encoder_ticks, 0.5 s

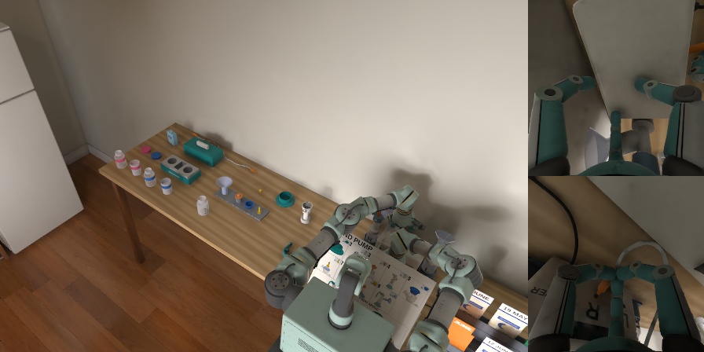R joints 105 6 -123 84 -93 65 138, 544 8 44, 10 8 -99, -9 99 7, 1, tips 0 -9 133, 8 5 132, -6 5 131. L joints 97 0 -103 34 -105 92 -157, 699 33 137, 19 -9 -98, -95 -28 -16, 64, tips 0 38 142, 36 -21 144, -36 -21 144. Torso joints 363. Base. Camera -581 -174 1468, 60 44 -67, 60 -80 1
3238,2119,649,3005,995,2786,3622,1,0,-9,133,8,5,132,-6,5,131,3156,2043,880,2439,857,3091,258,64,0,38,142,36,-21,144,-36,-21,144,363,0,0,2048

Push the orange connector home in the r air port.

3235,2115,649,2998,997,2788,3619,0,0,4,123,-8,-4,118,7,-4,119,3147,2045,878,2445,851,3074,268,70,0,47,145,36,-21,144,-36,-21,143,363,0,0,2048
